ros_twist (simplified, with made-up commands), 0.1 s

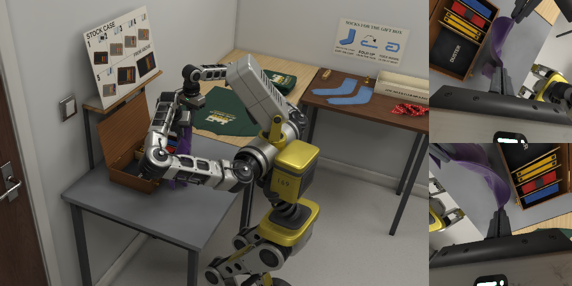R 418 -6 252, -1 1 -100, 100 -4 -1, 2. L 376 114 261, 7 -42 -90, -90 -43 13, 2. Base. Camera -529 1288 1199, 45 -71 -55, -82 -57 6

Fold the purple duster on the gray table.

right_twist: {linear: {x: 0.048, y: -0.185, z: 0.065}, angular: {x: -0.01, y: -0.05, z: 0.53}}
right_gripper: {position: 0.000}
left_twist: {linear: {x: 0.068, y: -0.101, z: 0.044}, angular: {x: 0.06, y: -0.24, z: -0.57}}
left_gripper: {position: 0.000}
cmd_vel: {linear: {x: 0.000, y: 0.000}, angular: {z: 0.00}}
